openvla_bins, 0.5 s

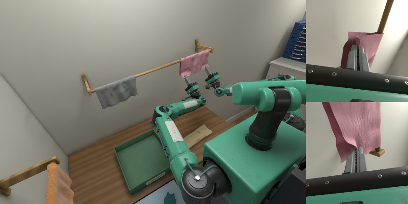R 409 -263 1170, -42 -89 16, 21 -27 -94, 2. L 240 -183 1116, -43 -89 16, 20 -27 -94, 2. Base. Camera 1730, -13 -79 -60

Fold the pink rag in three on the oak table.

141 131 96 71 151 108 7 140 129 91 72 152 109 7 128 128 128
